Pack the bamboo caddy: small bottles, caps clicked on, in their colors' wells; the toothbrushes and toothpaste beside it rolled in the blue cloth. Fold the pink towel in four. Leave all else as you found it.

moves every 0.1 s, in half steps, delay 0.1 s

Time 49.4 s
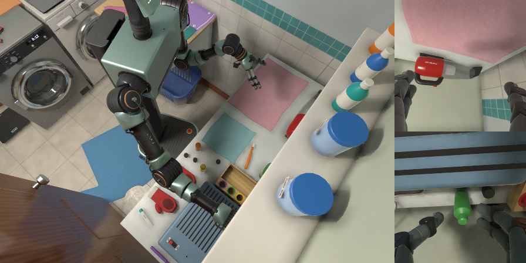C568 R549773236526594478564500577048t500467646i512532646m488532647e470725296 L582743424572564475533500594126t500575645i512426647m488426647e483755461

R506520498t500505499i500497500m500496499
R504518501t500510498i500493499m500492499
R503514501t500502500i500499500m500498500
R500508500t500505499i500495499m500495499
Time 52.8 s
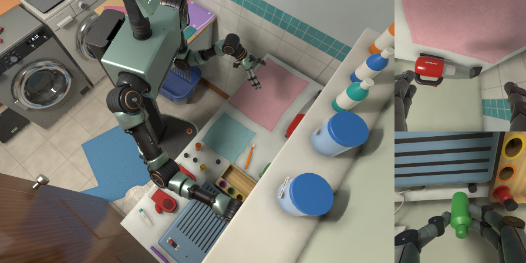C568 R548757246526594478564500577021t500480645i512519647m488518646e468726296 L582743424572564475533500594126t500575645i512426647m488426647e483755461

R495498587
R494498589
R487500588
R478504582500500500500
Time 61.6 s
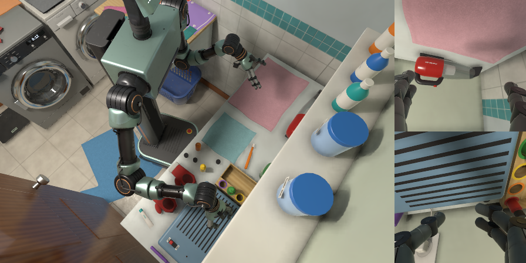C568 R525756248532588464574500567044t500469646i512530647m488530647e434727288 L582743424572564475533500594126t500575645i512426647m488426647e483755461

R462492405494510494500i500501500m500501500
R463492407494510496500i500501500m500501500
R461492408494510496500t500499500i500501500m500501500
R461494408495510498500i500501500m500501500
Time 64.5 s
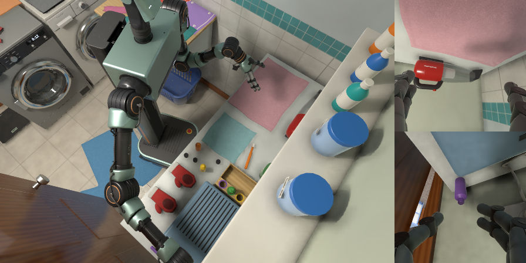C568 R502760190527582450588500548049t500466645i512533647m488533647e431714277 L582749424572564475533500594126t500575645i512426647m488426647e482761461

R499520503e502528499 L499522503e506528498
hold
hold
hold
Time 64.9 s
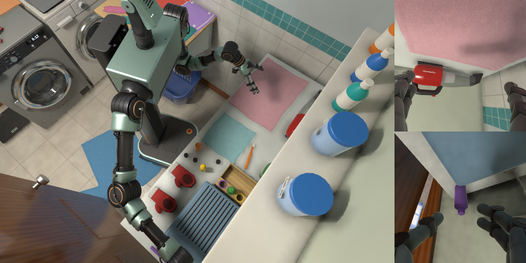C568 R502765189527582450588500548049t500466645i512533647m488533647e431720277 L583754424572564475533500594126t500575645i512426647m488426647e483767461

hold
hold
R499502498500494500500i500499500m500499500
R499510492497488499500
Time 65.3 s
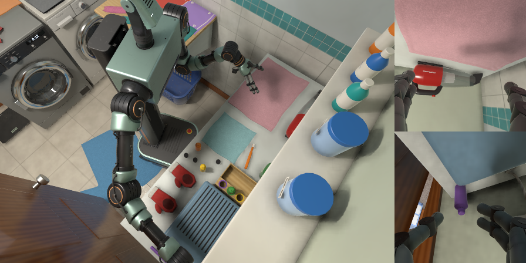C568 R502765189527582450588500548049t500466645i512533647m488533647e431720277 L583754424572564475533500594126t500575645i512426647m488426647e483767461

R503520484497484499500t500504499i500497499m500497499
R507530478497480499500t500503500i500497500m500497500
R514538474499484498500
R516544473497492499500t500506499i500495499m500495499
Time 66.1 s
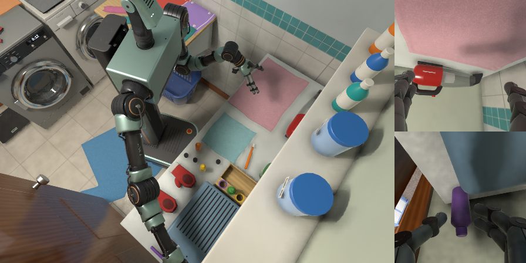C568 R507779181536581454579500561037t500473645i512527646m488527646e449721278 L583754424572564475533500594126t500575645i512426647m488426647e483767461

Rt500499501i500500501m500501501
Rt500499500
Rt500501500i500498500m500498500
Rt500504499
Rt500503500i500496500m500496500
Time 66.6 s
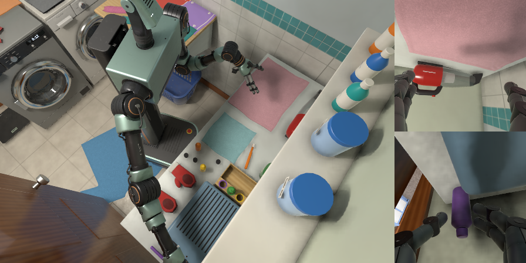C568 R507779180535581453579500561036t500473645i512526647m488527647e450721278 L582754424572564475533500594126t500575645i512426647m488426647e483767461

R501496502t500504500i500495500m500495500
Rt500504501i500495500m500495500
Ri500495500m500495500
Rt500504500i500495500m500495500
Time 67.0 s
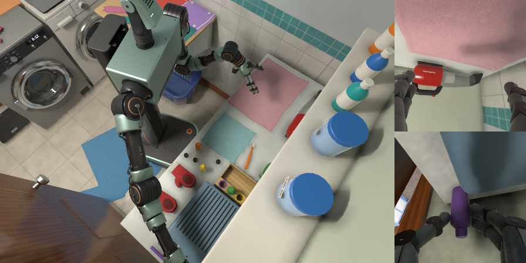C568 R507779180535581453579500561027t500478646i512522647m488521647e451721278 L582754424572564475533500594126t500575645i512426647m488426647e483767461

Rt500499500i500500499m500495500
Rt500502499i500499499m500499499
R497498503t500508497i500495498m500496498
Rt500513496i500491498m500494498
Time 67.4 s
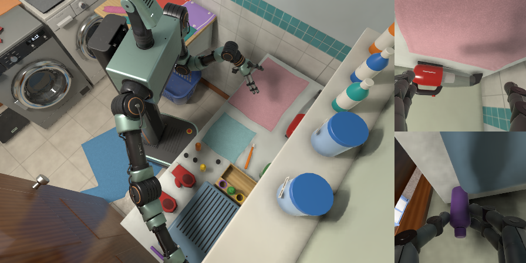C568 R507779180535581453579500561025t500477646i512521646m488519647e451721278 L582754424572564475533500594126t500575645i512426647m488426647e483767461

Rt500511497i500492498
Rm500493498
Rt500509497
Ri500492498
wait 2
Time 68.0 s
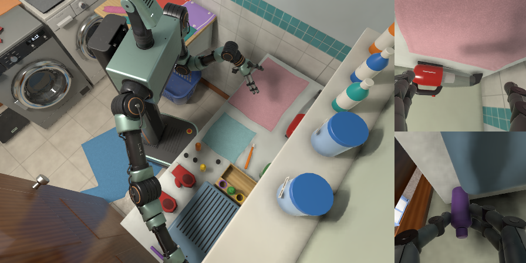C568 R507779180535581453579500561023t500480645i512520646m488519647e450721278 L582754424572564475533500594126t500575645i512426647m488426647e483767461

R499476504
R498452505499500498500
R494432508
R495424517
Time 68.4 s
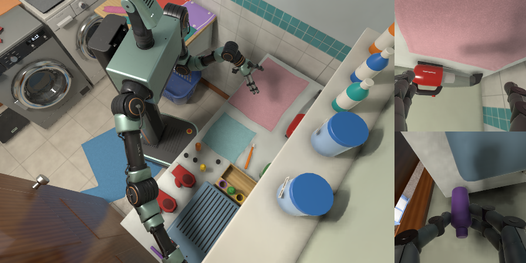C568 R507773181536581453579500561023t500480645i512520647m488519647e448721278 L583754424572564475533500594126t500575645i512426647m488426647e483767461

R500422536
R509434554t500510496i500491497m500492497
R517458566t500511496i500490497m500491497
R522484569t500512496i500489497m500490497
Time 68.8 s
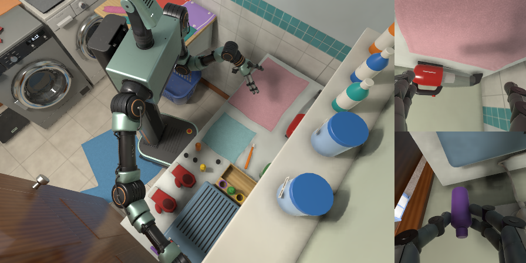C568 R508758189536581453579500561023t500480645i512520647m488519646e436719276 L582754424572564475533500594126t500575645i512426647m488426647e483767461

R528496573502502499500i500489496
R534496577 L499498503
R540496581
R544496588
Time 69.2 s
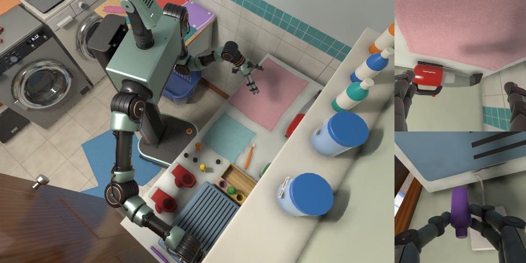C568 R515758204535581453580500560022t500480645i512520646m488519646e429720277 L582754424572564475533500594126t500575645i512426647m488426647e483767461

R542496587
R540498588
R537498587500502500500
R535496587
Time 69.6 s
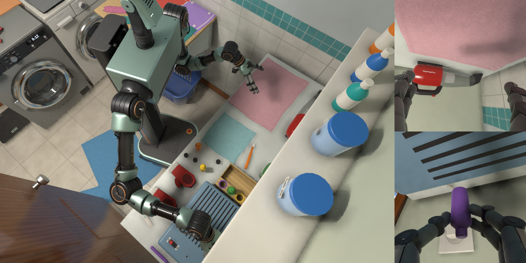C568 R524758223535581453580500560022t500480645i512519646m488519646e431726280 L582754424572564475533500594126t500575645i512426647m488426647e483767461

R528496585
R521496584
R514498586
R507498587
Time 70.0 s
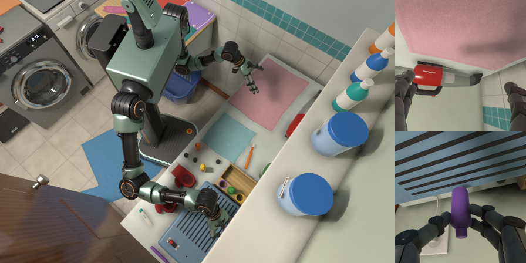C568 R530757241535581452581500559022t500480645i512519646m488519646e436736286 L582754424572564475533500594126t500575645i512426647m488426647e483767460

R504498590
R501498593
R499500592
R497500592
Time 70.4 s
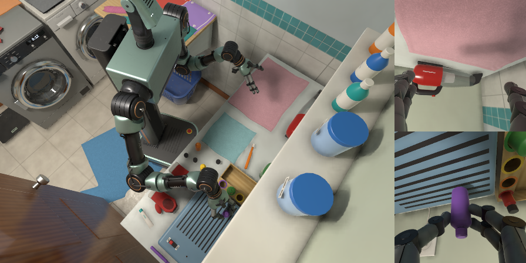C568 R531757260535581452581500559022t500480645i512519646m488519646e439745294 L582754424572564475533500594126t500575645i512426647m488426647e483767460

R497502592
R496502595
R493506594503500501500
R494512589
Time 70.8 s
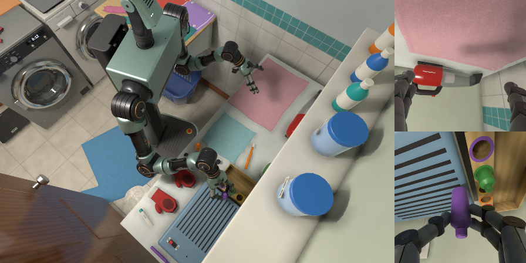C568 R530758280535581453581500559022t500480645i512519646m488519646e445757312 L582754424572564475533500594126t500575645i512426647m488426647e483767460

R500522566503500501500
R507530542
R508536523
R506536511
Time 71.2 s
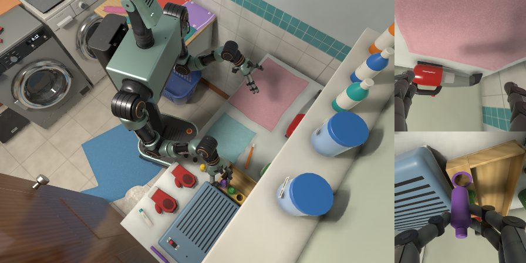C568 R531764293535582454580499559022t500480645i512519646m488519646e450764335 L582754425572564475533500594126t500575645i512426647m488426647e483767460

R502522506
hold
hold
hold
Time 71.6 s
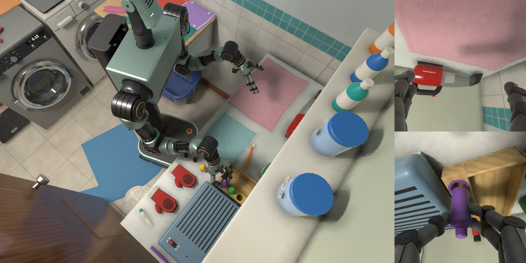C568 R532768294535582454580499559022t500480645i512519646m488519646e449765340 L582754425572564475533500594126t500575645i512426647m488426647e483767461

hold
hold
R497500499
hold
R497500499
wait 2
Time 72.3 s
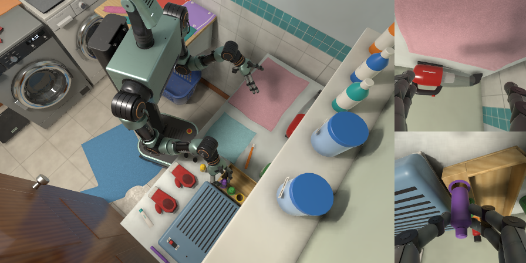C568 R531768293535582454581499559022t500480645i512519646m488519646e449765339 L582754425572564475533500594126t500575645i512426647m488426647e483767461

hold
R497498503
R497500503
R497504503
R496506501
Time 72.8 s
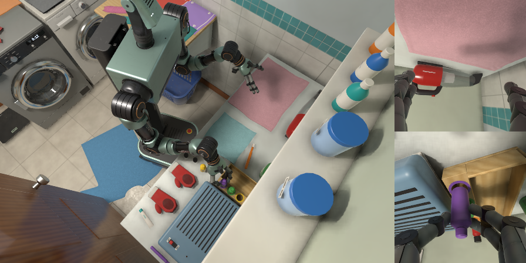C568 R531769293535582454580499559022t500480645i512519646m488519646e448765340 L582754425572564475533500594126t500575645i512426647m488426647e483767461

R498506501
R500508500
R498508501
R498508501
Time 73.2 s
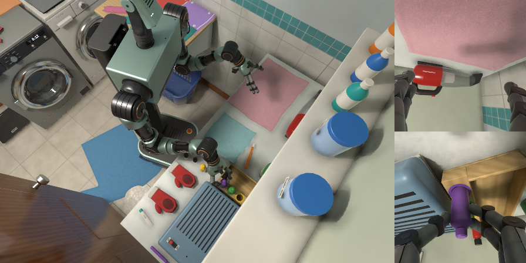C568 R531771293535582454581499559022t500480645i512519646m488519646e447766340 L582754425572564475533500594126t500575645i512426647m488426647e483767461

R498510501
R498510501
R498508501
R498508501
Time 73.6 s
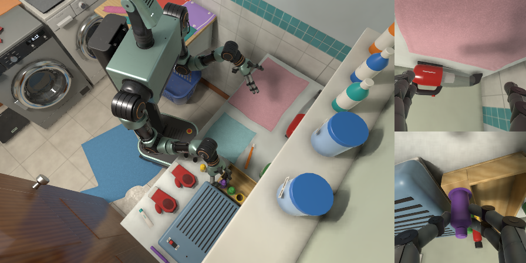C568 R531773293535582454581499559022t500480645i512519646m488519646e446766341 L582754424572564475533500594126t500575645i512426647m488426647e483767461

R498508501
R498508501
R498508501
R498510501
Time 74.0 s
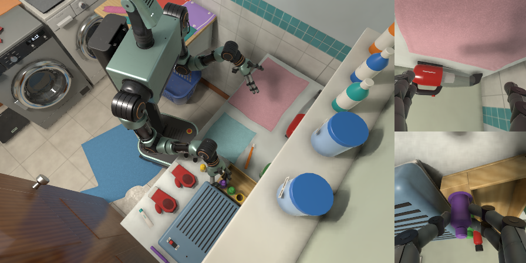C568 R531775293535582454580499559022t500480645i512519646m488519646e445766341 L582754425572564475533500594126t500575645i512426647m488426647e483767461

R499510503
R499508503
hold
hold
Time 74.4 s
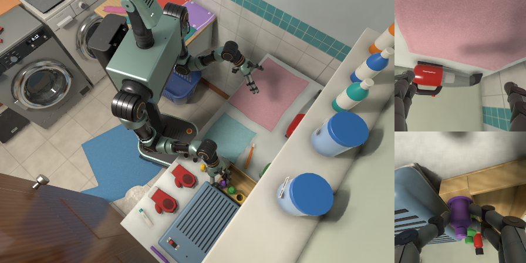C568 R531777293535582454580499559022t500480645i512519646m488519646e444766342 L582754425572564475533500594126t500575645i512426647m488426647e483767461

hold
Rt500506498i500494498m500496499
Rt500499500i500499500m500499500
Rt500498500i500502500m500502500
Rt500498500i500503500m500503500
Rt500498500i500503500
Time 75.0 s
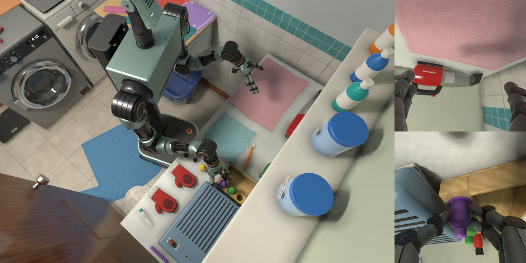C568 R531777294535582454581499559026t500477646i512521646m488520647e444766342 L582754425572564475533500594126t500575645i512426647m488426647e483767461

Rm500502500
Ri500501500
Rm500501500
Rm500501500
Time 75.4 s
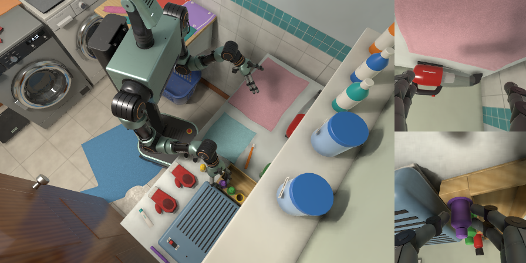C568 R531777294535582454581499559030t500476646i512523646m488522647e444766342 L582754425572564475533500594126t500575645i512426647m488426647e483767461

Rm500501500
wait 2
R498476505
R498452505501500502500
R499438498501498504500
R503438484504494505500
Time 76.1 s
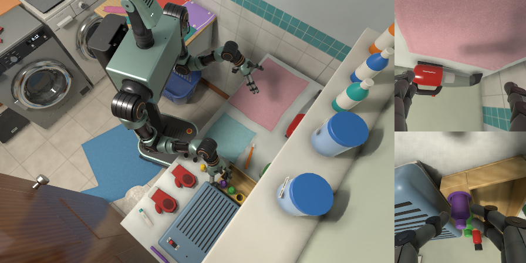C568 R531773294534582454581499559030t500476646i512523646m488523647e447766342 L582754425572564475533500594126t500575645i512426647m488426647e483767461

R514448455506490506500
R525466427512486509500t500499500i500501500m500501500
R531482415515486512500
R534492416517488511500
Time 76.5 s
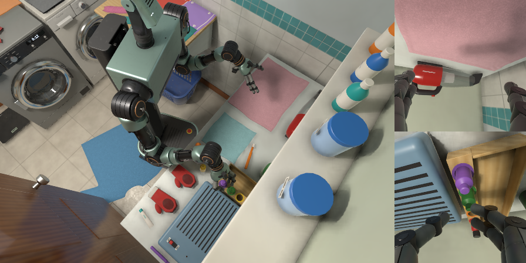C568 R535762286533586461576500565030t500476646i512523646m488523647e453760321 L582754425572564475533500594126t500575645i512426647m488426647e483767461

R540498420519490510500
R543500423517490511500
R545502424517488511500
R546506426516488509500
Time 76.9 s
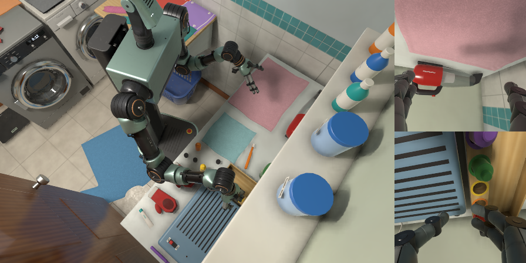C568 R543762268527593475571498571032t500475646i512524646m488524647e461747303 L582754424572564475533500594126t500575645i512426647m488426647e483767461

R544512431514490510500
R541516441510492509500
R538520451510492509500
R530528464509492507500
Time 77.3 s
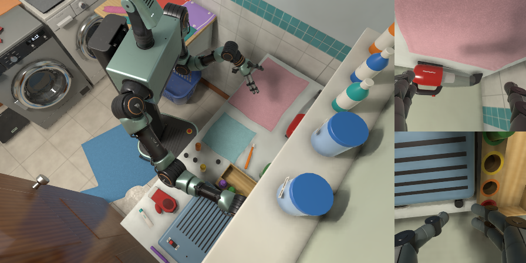C568 R552765252521597488566495575032t500475646i512524646m488524647e476734298 L582754424572564475533500594126t500575645i512426647m488426647e483767461

R522534477506494504500
R512538492
R504534501498500501500
R501518502
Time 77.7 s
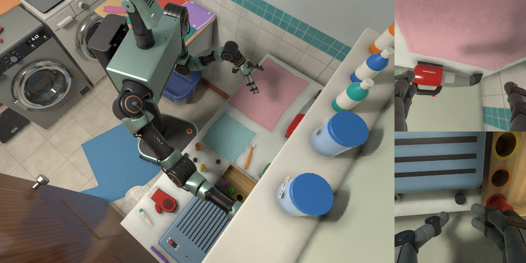C568 R558772247518598495563493578032t500475646i512524646m488524647e484725298 L583754424572564475533500594126t500575645i512426647m488426647e483767461

R499504503
hold
hold
hold
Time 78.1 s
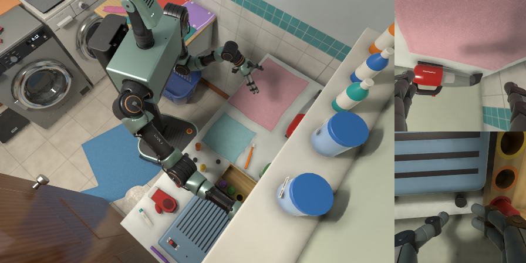C568 R558775247517598494563494578032t500475646i512524646m488524647e484726298 L582754424572564475533500594126t500575645i512426647m488426647e483767461

hold
hold
R499496504
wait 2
R499504503
R499512503
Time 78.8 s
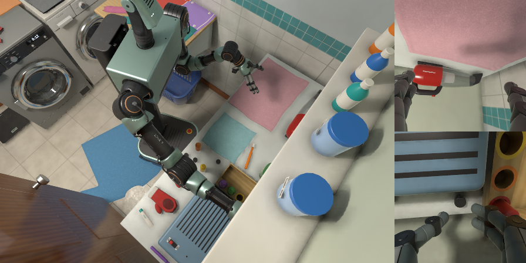C568 R558775247517598494563494578032t500475646i512524646m488524647e484726298 L582754424572564475533500594126t500575645i512426647m488426647e483767461

R498520501
R500526500
R501528502
R501526502
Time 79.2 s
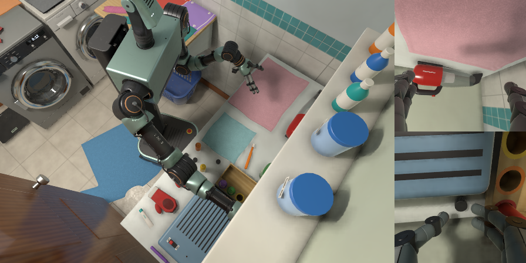C568 R558780247517598494563494578032t500475646i512524646m488524647e485726299 L582754424572564475533500594126t500575645i512426647m488426647e483767461

R499520503
R499512503
hold
hold
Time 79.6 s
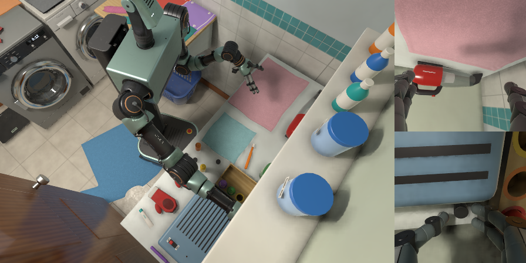C568 R559785247517598494563494578032t500475646i512524646m488524647e485726299 L582754424572564475533500594126t500575645i512426647m488426647e483767461

hold
R496500501
R498504501
R498506501
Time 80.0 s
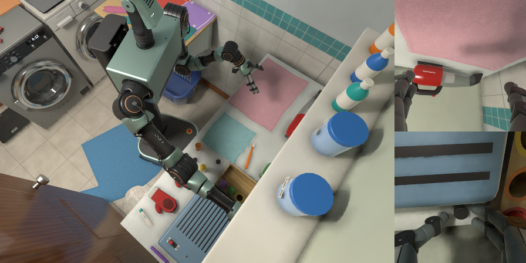C568 R559785247517598494563494578032t500475646i512524646m488524647e486726299 L582754424572564475533500594126t500575645i512426647m488426647e483767461

R499506503
R499508503
R499508503
R499504503
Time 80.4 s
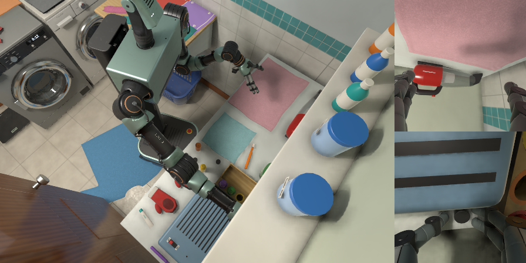C568 R559788246517598494563494578032t500475646i512524646m488524647e486725300 L582754424572564475533500594126t500575645i512426647m488426647e483767461

hold
hold
Rt500505500i500495500m500495500
R498498501
Rt500505500m500495500
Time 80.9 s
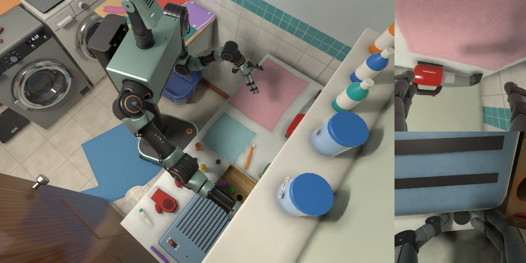C568 R559788246517598494563494578028t500477646i512522646m488522647e486725300 L582754424572564475533500594126t500575645i512426647m488426647e483767461

Rt500505500i500495500m500495500
Rt500505500i500495500m500495500
Rt500505500m500495500
Rt500501500i500495500m500495500
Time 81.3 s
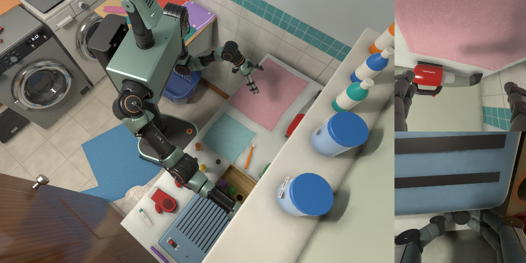C568 R559788246517598494563494578018t500482646i512517647m488517647e487725300 L582754424572564475533500594126t500575645i512426647m488426647e483767461

Rt500506498i500497499m500496499
Rt500513494i500491496m500491496
Rt500520491i500487494m500487494
Ri500487494m500486494
Rt500519492i500487495m500486494
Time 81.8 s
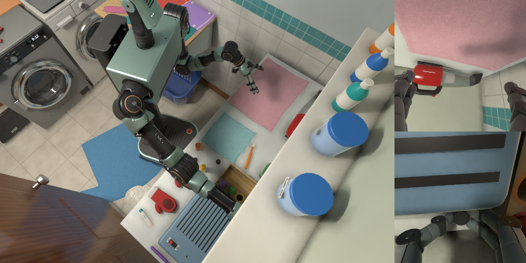C568 R559788246517598494563494578014t500484645i512515646m488515646e487725300 L582754424572564475533500594126t500575645i512426647m488426647e483767461

hold
hold
L499498503
R499488503e504484501 L499490503e503490501
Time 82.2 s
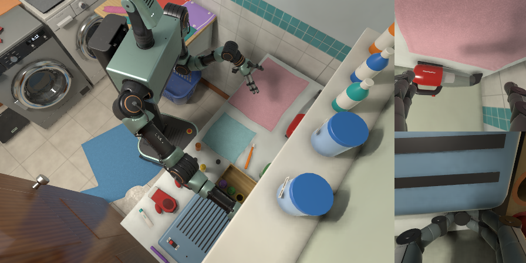C568 R559788246517598494563494578013t500484645i512515646m488515646e486725300 L582754424572564475533500594126t500575645i512426647m488426647e483767461

R499472503e504470501 L499476503e502476499
R497458503498498501500e504460501 L499460503e504464499
R497450503e503456501 L499450503e508458497
R497444503500500500500e502454499 L498444501e511456496
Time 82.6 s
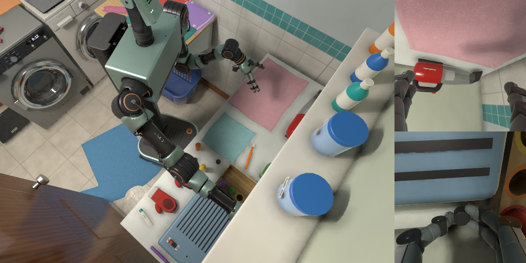C568 R559783246517598493562494578013t500484645i512515646m488515646e487720300 L583749424572564475533500594126t500575645i512426647m488426647e483762461

R497450503e502454499 L498452501e507458495
R497456503e502456499 L498458501e502458499
R499458503e504454501 L499460503e500458500
R499456503e504454501 L499458503e500458500
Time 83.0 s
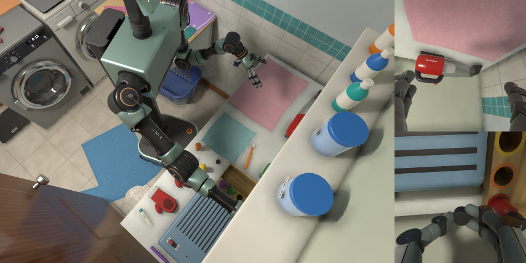C568 R559773246517598493562494578013t500484645i512515646m488515646e486712300 L583739424572564475533500594126t500575645i512426647m488426647e484753460

R497454503e503456501 L497456503e502458499
R497456503e502456499 L497456503e502458499
R496456501e504452501 L499456503e502458499
R496458501e504454501 L499460503e502458499
